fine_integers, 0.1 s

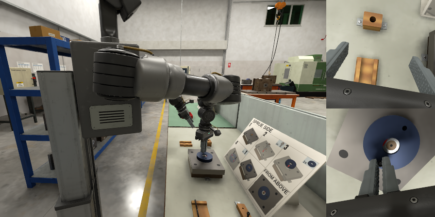R 504 35 97, 0 0 -100, -90 -44 0, 8. L 550 264 173, 53 -24 -82, -41 -91 1, 98. Base. Camera 68 -622 515, 28 93 -23, 96 -29 0
50447,3451,9717,26677,-16581,-1,756,54956,26406,17267,28116,-5972,8934,9829,0,0,0

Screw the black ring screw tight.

50477,3592,9714,20662,-23655,-4,0,54976,26427,17240,28112,-5969,8928,9829,-6,1,2
